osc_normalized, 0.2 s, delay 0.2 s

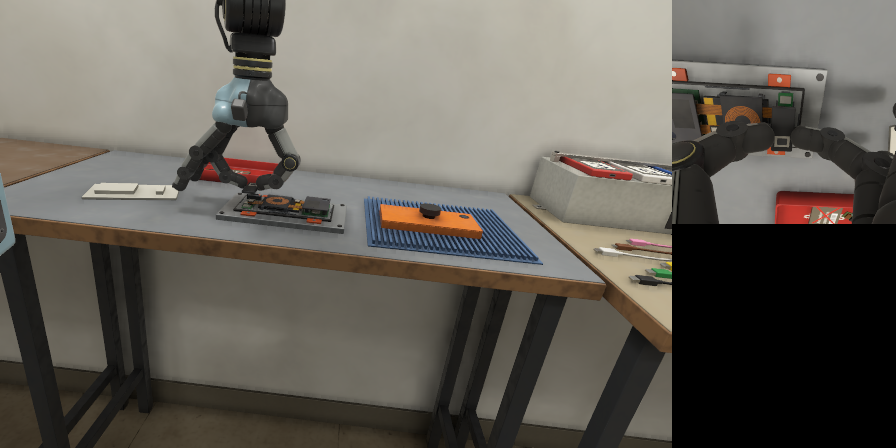R 541 -286 45, 0 0 -100, 24 97 -1, 15, tips 0 -21 158, 30 111 167, 0 17 160, -30 110 168. Camera -128 -285 254, 90 -21 -37, -19 -98 10

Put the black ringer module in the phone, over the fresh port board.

[0.000, 0.000, 0.000, 0.000, 0.000, 0.000, 1.00, 0.000, 0.000, 0.000, 0.000, 0.000, 0.000, 0.000, 0.000, 0.000, 0.000, 0.000, 0.000]
